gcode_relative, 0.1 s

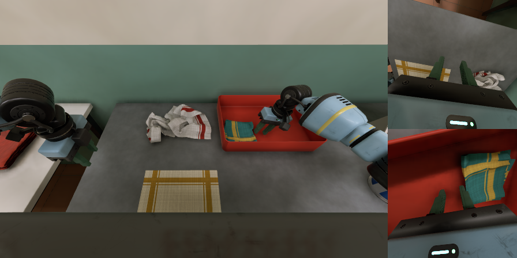R 567 -301 28, 0 23 -97, -1 97 23, 34. L 373 313 162, 0 1 -100, 100 -1 0, 39. Base. Head 0 52. Camera 160 0 563, 62 0 -79, 0 -100 0

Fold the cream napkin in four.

T1 G91 G1 X0.1 Y-5.0 Z1.0 A-1.5 B0.0 C0.0 S35.7
